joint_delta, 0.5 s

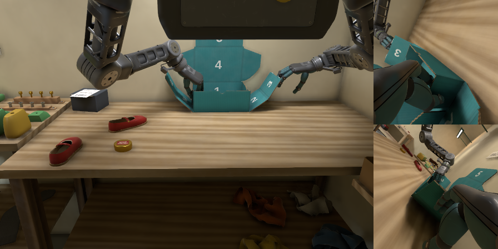R joints 32 39 -21 56 105 -87 -110, 553 -334 89, 18 40 -90, -9 92 39, 68, tips 14 5 124, 21 88 125, 4 88 125, -12 89 121. L joints 27 25 -40 90 60 -66 -79, 536 79 60, 39 -1 -92, 21 97 8, 0, tips 21 -43 123, 22 -55 126, 3 -51 124, -12 -48 121. Torso joints 426. Base. Camera -640 119 397, 93 -1 -37, -1 -100 0

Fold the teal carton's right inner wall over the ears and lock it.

R559439505332533424403499t500500500i500501500m500499500r500500500 L501499500496498503499500t497469483i498521490m501507496r501503499 B500500500
